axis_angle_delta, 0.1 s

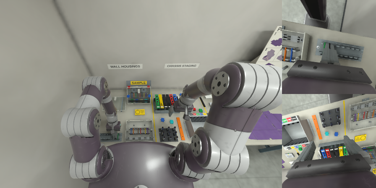R 321 -238 255, 0 0 -100, 0 100 0, 94. L 249 196 44, -42 0 -91, -2 100 1, 3. Base. Head 0 52. Camera 18 0 846, 62 0 -78, 0 -100 0

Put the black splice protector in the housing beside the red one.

right position: 0.0 0.0 0.0; rotation: 0.27 -0.96 0.01 0.1
left position: 0.8 -3.2 2.8; rotation: -0.27 0.96 -0.06 0.2; gripper: 0.0
base: 0.0 0.0 0.0
